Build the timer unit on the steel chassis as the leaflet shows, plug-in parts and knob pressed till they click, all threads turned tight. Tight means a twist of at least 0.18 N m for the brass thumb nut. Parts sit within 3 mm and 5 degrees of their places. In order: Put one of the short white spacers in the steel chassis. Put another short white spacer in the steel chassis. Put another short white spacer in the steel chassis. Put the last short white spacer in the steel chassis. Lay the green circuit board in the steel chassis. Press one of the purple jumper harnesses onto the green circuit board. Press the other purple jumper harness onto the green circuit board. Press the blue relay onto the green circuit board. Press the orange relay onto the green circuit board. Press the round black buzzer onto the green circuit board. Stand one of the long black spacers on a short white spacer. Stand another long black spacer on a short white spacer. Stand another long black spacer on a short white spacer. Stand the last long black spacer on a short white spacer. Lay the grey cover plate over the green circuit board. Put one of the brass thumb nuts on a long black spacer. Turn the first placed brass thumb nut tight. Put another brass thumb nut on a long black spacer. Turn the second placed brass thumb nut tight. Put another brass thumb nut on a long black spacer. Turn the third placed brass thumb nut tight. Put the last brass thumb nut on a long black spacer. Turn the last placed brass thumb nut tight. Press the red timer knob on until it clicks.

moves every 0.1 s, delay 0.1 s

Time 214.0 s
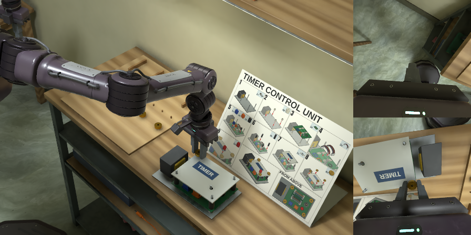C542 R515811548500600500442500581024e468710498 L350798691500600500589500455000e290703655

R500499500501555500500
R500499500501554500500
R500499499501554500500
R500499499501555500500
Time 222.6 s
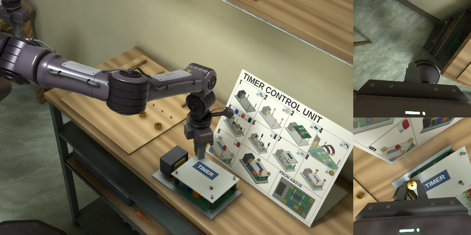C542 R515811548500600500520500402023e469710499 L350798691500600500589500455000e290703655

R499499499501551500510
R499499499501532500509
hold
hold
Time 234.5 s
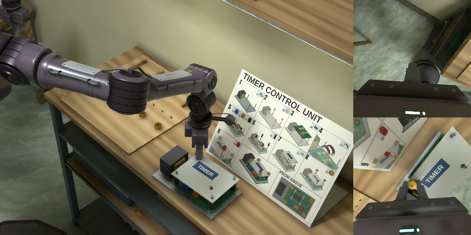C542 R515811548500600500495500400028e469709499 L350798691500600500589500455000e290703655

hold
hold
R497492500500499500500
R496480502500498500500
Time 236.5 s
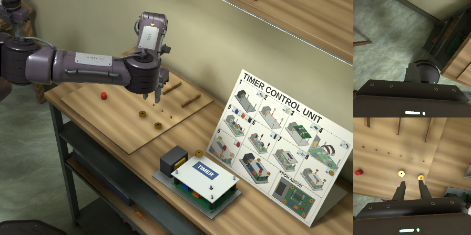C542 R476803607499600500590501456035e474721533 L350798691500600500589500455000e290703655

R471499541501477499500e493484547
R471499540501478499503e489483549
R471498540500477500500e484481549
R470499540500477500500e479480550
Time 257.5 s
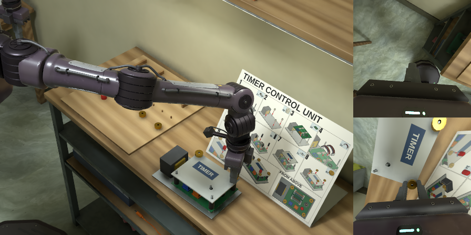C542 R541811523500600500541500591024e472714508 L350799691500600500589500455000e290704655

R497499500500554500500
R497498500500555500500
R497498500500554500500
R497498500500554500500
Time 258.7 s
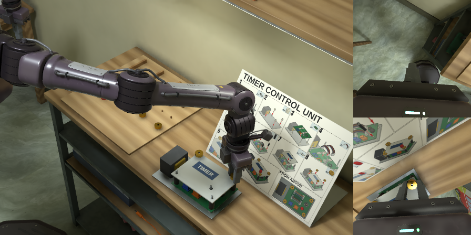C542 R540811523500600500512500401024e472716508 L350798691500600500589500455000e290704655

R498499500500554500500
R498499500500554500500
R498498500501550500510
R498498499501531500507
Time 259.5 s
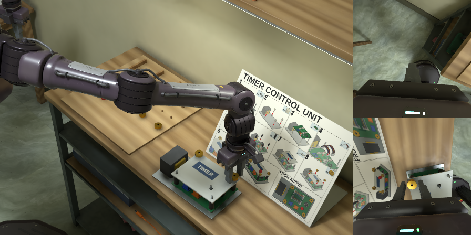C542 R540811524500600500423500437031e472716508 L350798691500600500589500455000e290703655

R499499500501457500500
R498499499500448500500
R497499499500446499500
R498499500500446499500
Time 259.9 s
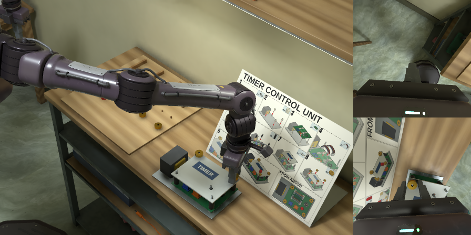C542 R540811524499600501476500403031e472716508 L350798691500600500589500455000e290703655

R498498500500446500500
R498499500500447500500
R499499499500447499500
R498499499500446499500
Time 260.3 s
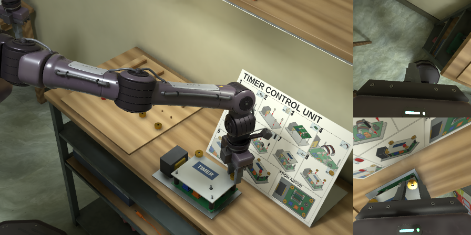C542 R540811524499600501555501417031e472716508 L350798691500600500589500455000e290703655

R498498499500446500500
R498498500500447500500
R498499500500447499500e502497503
R499499500500446499500
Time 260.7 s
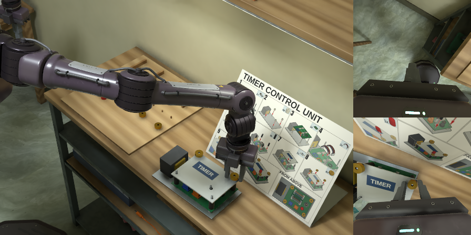C542 R540811524499600500599501484031e472715508 L350798691500600500589500455000e290703655

R499499500500446500500
R498499500500447500500
R498499499500447499500
R498498499501446499500
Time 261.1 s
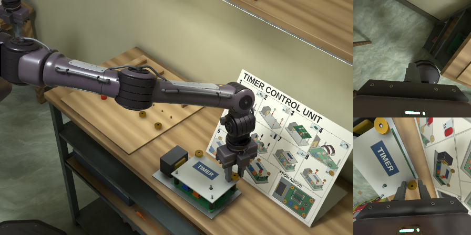C542 R540811524499600500584500554031e472715509 L350799691500600500589500455000e290703655

R498498499500446500500
R499499499500447500500
R499499500500447500500
R498499500500446499500
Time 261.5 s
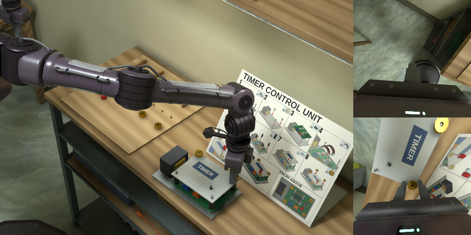C542 R540811523499600500518500598031e472714509 L350798691500600500589500455000e290703655

R498498500501446499500
R498498499500447500500
R498498499500447500500
R498499500500446500500
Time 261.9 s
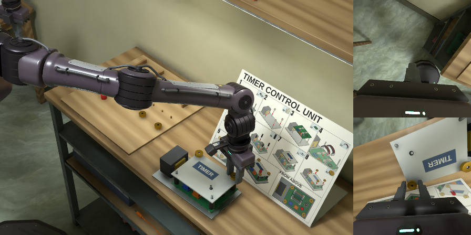C542 R540811523500600500440500580031e472714509 L350798691500600500589500455000e290703655

R498499500500446499500e502496502
R498499500501447499500
R499498499501450500468
R498499499500466500500
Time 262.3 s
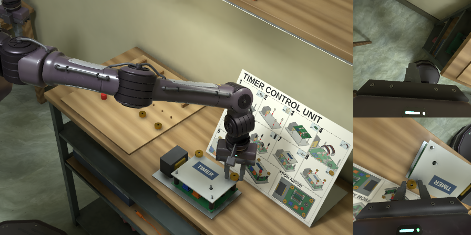C542 R540811523500600501400500501031e472712509 L350798691500600500589500455000e290703655

R498499500500485500500
R498499499500495500500
R498498500
hold
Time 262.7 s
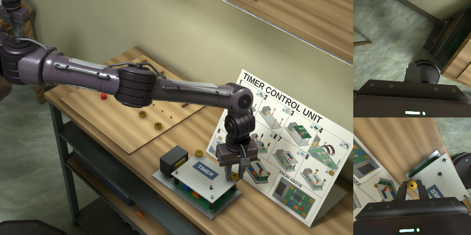C542 R541811524500600501403500477025e472712509 L350798691500600500589500455000e290703655

hold
hold
hold
R498498500500523500500
R498498500500546500500
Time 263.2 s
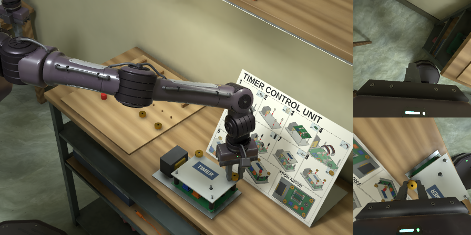C542 R540811524500600501402500482024e472712509 L350798691500600500589500455000e290703655

R498498500500554500500
R498498500500554501500
R498498500500554501500
R498498500500554500500
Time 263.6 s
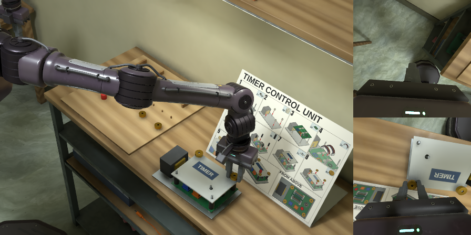C542 R541811524500600500426500568024e472713509 L350798691500600500589500455000e290703655

R498498500500554500500
R498498500500554500500
R498498500500554500500
R498498500500554500500
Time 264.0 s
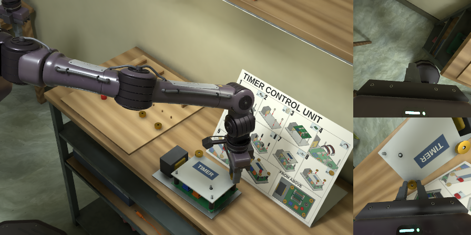C542 R541811523500600500490500600024e472714508 L350798691500600500589500455000e290703655

R498498500500554500500
R498498500500554501500
R498498500500554501500
R498498500500554500500
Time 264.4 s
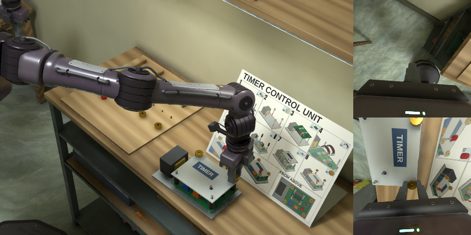C542 R541811523500600501567500574024e472715509 L350798691500600500589500455000e290703655

R498498500500554500500
R498498500500554500500e501500503
R498498500500554500500
R498498500500555501500
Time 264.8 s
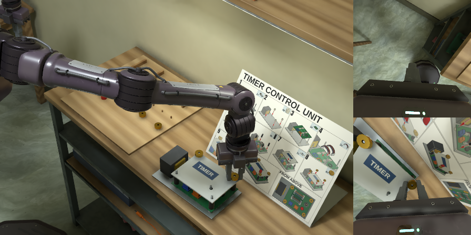C542 R541811523500600501600500490024e472715508 L350798691500600500589500455000e290703655

R498498500500554501500
R498498500500554500500
R498498500500554500500
R498498500500554500500
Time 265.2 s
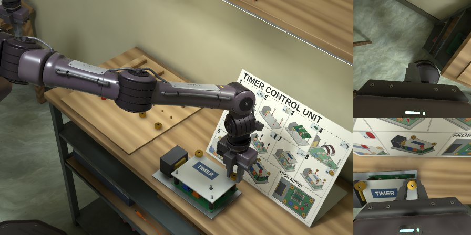C542 R540811523500600500560500420024e472716509 L350798691500600500589500455000e290703655

R498498500500554500500
R498498500500554500500
R498498500500554500500
R498499500500554500500
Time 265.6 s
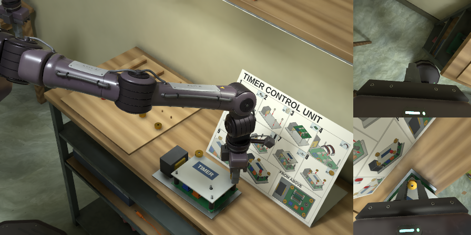C542 R540811524499600500481500402024e472717509 L350798691500600500589500455000e290703655

R498498500500554500500e500500503
R498498500500551500510
R498498500500531500508
R498498500500511500500
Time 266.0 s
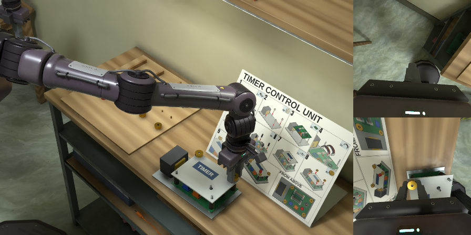C542 R541811524500600501423500436024e472717508 L350798691500600500589500455000e290703655

hold
hold
hold
R497499498500496500500
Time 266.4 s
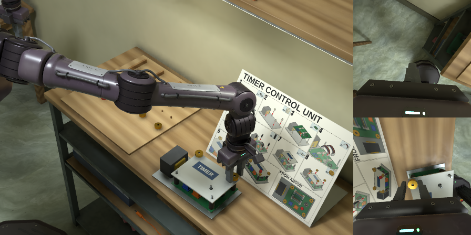C542 R541811524500600501422500437032e472717509 L350799691500600500589500455000e290703655

R497499498500477500500
R498499499500456500500
R498499500500448499500
R498499500500447499500
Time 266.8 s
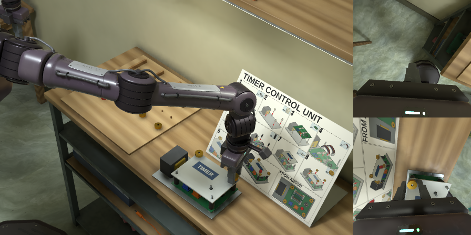C542 R540811524500600501467501406032e472717508 L350798691500600500589500455000e290703655

R498499499500446500500
R498499500500446500500
R498499499500447500500
R498498499500447500500
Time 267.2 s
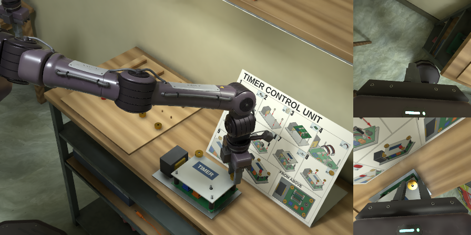C542 R541811524500600501537501407032e472717509 L350798691500600500589500455000e290703655

R498498500500446499500
R497499499500446499500
R498499499500447500500
R498499500500447500500
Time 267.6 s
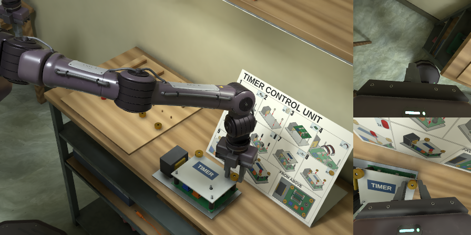C542 R540811523499600500597501474032e472716509 L350798691500600500589500455000e290703655

R498499500500446499500
R498498499501446499500
R498498500501447500500e502497505
R498499500500447500500
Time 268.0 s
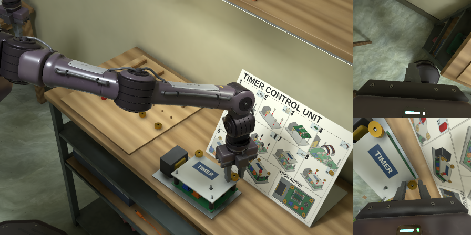C542 R540811523500600501590500545032e472715508 L350798691500600500589500455000e290703655

R499498501500446499500
R499499499500446499500
R499499499500446499500
R498499499500446500500
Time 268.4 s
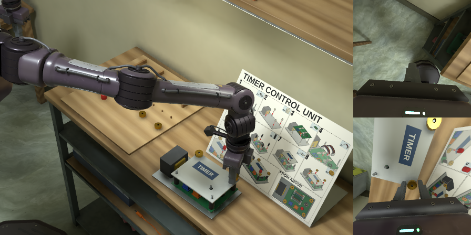C542 R541811524500600501518499598032e472714509 L350798691500600500589500455000e290703655

R498499499500447500500
R498499500500447499500
R498498500500447499500
R498498499500446500500
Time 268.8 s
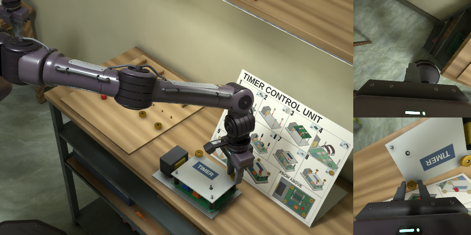C542 R540811524500600500440500580032e472714508 L350798691500600500589500455000e290703655

R498498500500446500500
R498499500500447500500
R498499499501447500500
R499499500501450500468
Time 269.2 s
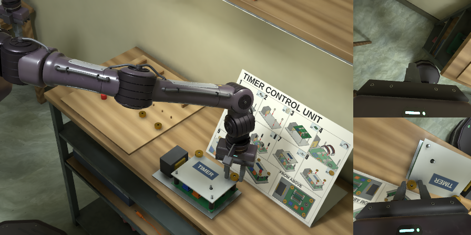C542 R540811524499600501401499510032e472713509 L350798691500600500589500455000e290703655

R499498499500466499500
R498498500500484500500
R498499499500495500500
hold
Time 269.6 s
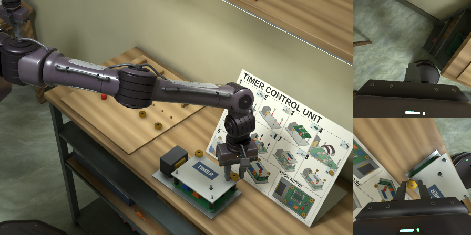C542 R540811524500600501403500477025e472713509 L350798691500600500589500455000e290703655

hold
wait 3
R498499499500523500500
R498499499500546500500
R498499499500553500500e502499504
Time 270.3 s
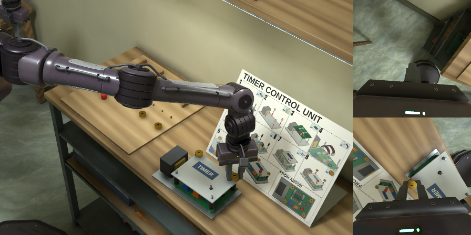C542 R540811524500600501400500492024e472713509 L350798691500600500589500455000e290703655

R498499499500553500500
R497499499500553501500
R497499499500553501500
R497499499500553501500
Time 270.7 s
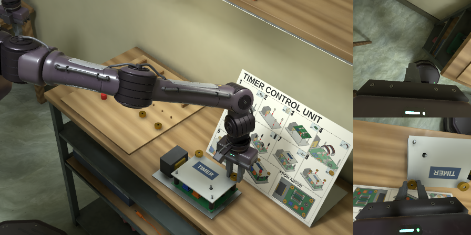C542 R541811524500600501433500574024e472713508 L350799691500600500589500455000e290702655

R497499500500553501500
R497499500500554501500
R497499500500554501500
R497499500500553501500
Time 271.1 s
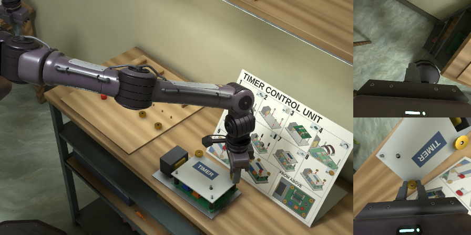C542 R541811523500600500498500600024e472714509 L350798691500600500589500455000e290702655

R497499500500553500500
R497499500500554500500
R497499500500553500500
R497499500500553501500
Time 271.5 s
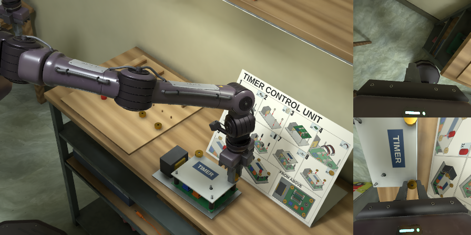C542 R541811523500600500579500562024e472715508 L350798691500600500589500455000e290702655

R497499500500554501500
R497499500500553500500e501500502
R498499500500553500500
R498499500500554500500
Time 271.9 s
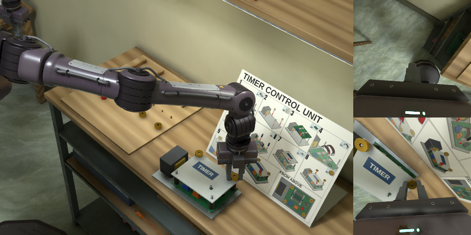C542 R540811523500600500599500485024e472715508 L350799691500600500589500455000e290703655

R498499500500553500500
R498499500501553500500
R498499500501554500500
R498499500500554501500
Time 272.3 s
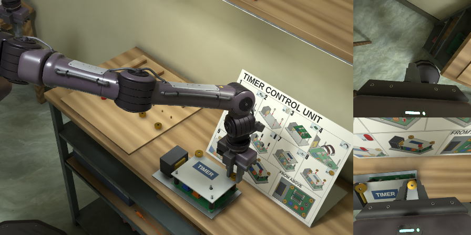C542 R540811523500600500556500417024e472716508 L350798691500600500589500455000e290703655

R498499500500549501500
R498499500501530500500
R498499500501510500500
R498499500500502500500
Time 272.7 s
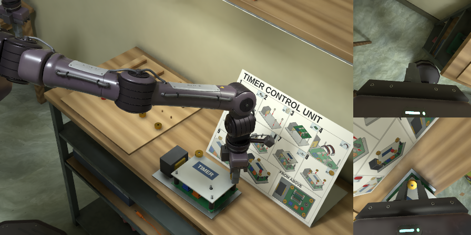C542 R540811523500600500502500400024e472717509 L350798691500600500589500455000e290703655

hold
hold
R498499500500500500510
R498499500500500500508
hold
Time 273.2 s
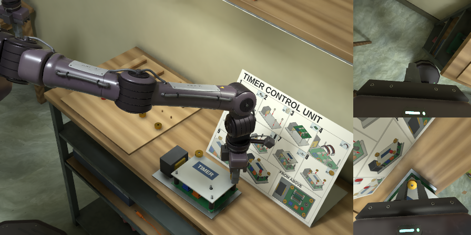C542 R540811523499600500501500400023e472717509 L350798691500600500589500455000e290703655

hold
hold
hold
R498499499500496499500
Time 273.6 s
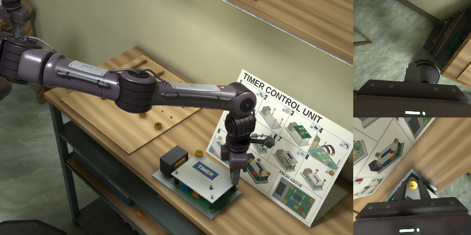C542 R540811524499600500501500400031e472717509 L350798691500600500589500455000e290703655

R498499499500478499500
R498498499500460500500
R498498499501452500500
R498499499501450500500
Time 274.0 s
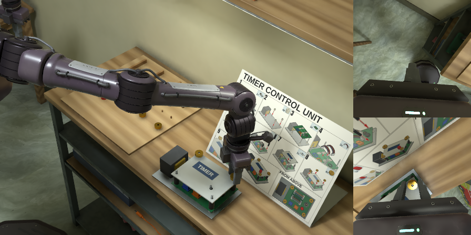C542 R540811524500600500541501409031e472717509 L350798691500600500589500455000e290703655

R498499499500450499500
R498499500500450499500
R498498499500450500500
R498499499500450500500
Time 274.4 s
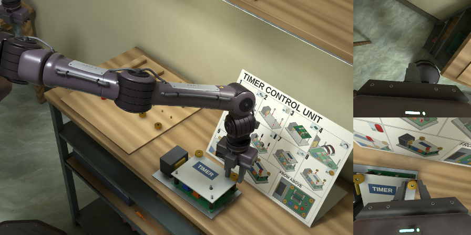C542 R540811524500600501589501455031e472716509 L350798691500600500589500455000e290703655

R498499500500450499500
R498499500500450499500e501496502
R498498499500450499500
R498498500500450500500
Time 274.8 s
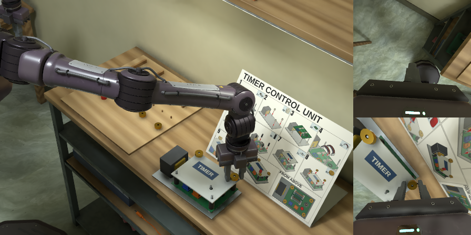C542 R540811524500600500592500539031e472715508 L350798691500600500589500455000e290703655

R498499499500450500500
R499499500501450500500
R499499499500450499500
R498499500500453499468
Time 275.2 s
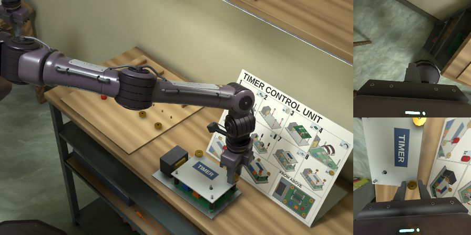C542 R540811523499600501539500592031e472714509 L350798691500600500589500455000e290703655

R498498499500468500500
R498498500500485500500
R498499500
R498499499500503500500
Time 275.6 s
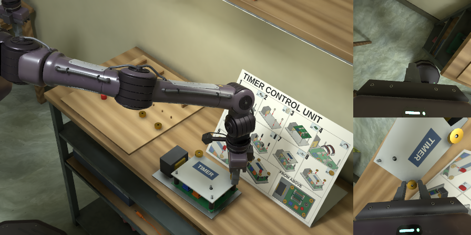C542 R540811523499600500499500600024e472714509 L350798691500600500589500455000e290703655

R498499500500523500500
R498499500500544500500
R499499500500553500500
R499499499500554500500
